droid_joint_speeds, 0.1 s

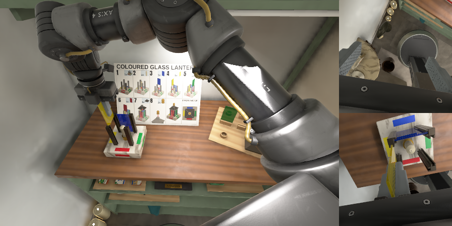R joints 122 -13 -115 69 -71 38 16, 547 50 197, 4 -1 -100, -41 -91 -1, 2. L joints -1 144 59 131 -72 60 166, 298 271 407, 16 7 -98, -13 -99 -9, 110. Torso joints 689. Base. Head -21 44. Camera 127 -30 539, 67 -26 -69, -37 -93 0

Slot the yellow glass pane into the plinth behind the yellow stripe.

[-0.26, 0.06, -0.02, -0.02, 0.10, -0.08, 0.00, 1.00, -0.02, 0.02, -0.01, -0.02, 0.00, -0.01, -0.01, 0.00, -0.001, 0.000, 0.000, 0.00, 0.00, 0.00]
